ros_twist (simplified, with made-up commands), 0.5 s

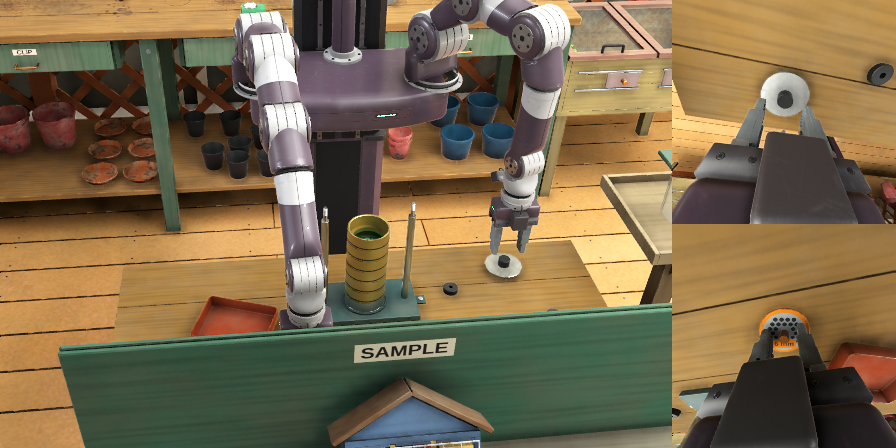R 575 -138 20, 0 0 -100, 1 -100 0, 36. L 319 331 63, 1 0 -100, 1 -100 0, 50. Base. Camera 1605 -217 1168, -78 10 -62, 11 99 2

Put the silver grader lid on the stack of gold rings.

right_twist: {linear: {x: 0.000, y: 0.001, z: 0.016}, angular: {x: 0.00, y: 0.00, z: 0.00}}
right_gripper: {position: 0.006}
left_twist: {linear: {x: 0.000, y: 0.000, z: 0.000}, angular: {x: 0.00, y: 0.00, z: 0.00}}
left_gripper: {position: 0.050}
cmd_vel: {linear: {x: 0.000, y: 0.000}, angular: {z: 0.000}}
